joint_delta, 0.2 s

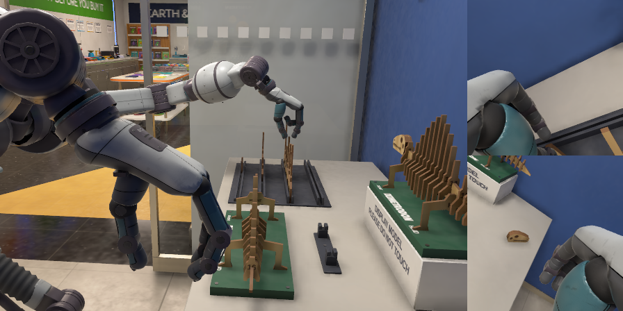R joints 123 87 -63 112 83 -79 24, 652 -519 249, 0 -1 -100, 100 0 0, 50, tips 22 23 153, 30 93 155, 6 94 154. L joints 121 62 -68 94 62 -77 42, 860 438 187, 6 1 -100, -98 -21 -6, 3, tips 21 -41 153, 24 -75 155, 9 -54 93. Torso joints 283. Base. Camera 754 -917 489, -6 96 -28, 100 7 1

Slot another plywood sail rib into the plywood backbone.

Rt500500500i500500500m500500500 L490503499505493508504501t500500500i500500500m500500499 B500500500
